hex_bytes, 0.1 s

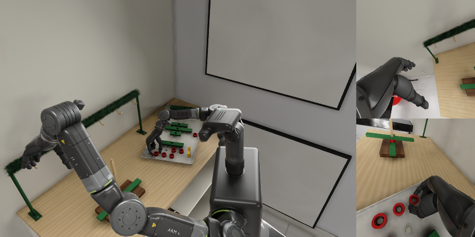R -146 1011 1080, 18 91 -38, -90 0 -43, 16, tips 16 25 124, 15 69 125, 6 43 74, -10 41 66, -21 39 59. L -396 552 550, 0 100 0, 98 0 -21, 96, tips 15 12 123, 21 -106 124, 4 -106 125, -13 -107 122, -28 -104 102. Base. Camera 1031, -1 58 82, 100 2 0

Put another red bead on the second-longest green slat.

800800800800800800E517F481D8008027E4801800800800800800800800800800800800800800800800000800800800800800800800800800800800800800800800800800800
